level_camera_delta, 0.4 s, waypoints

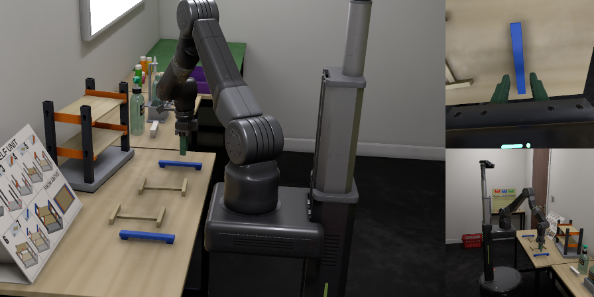R -110 815 1997, 0 100 0, 10 0 99, 34. Base. Camera 1669, 1 37 93, 100 -3 0

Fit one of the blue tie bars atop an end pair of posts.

R500556500500501499500 B500500500
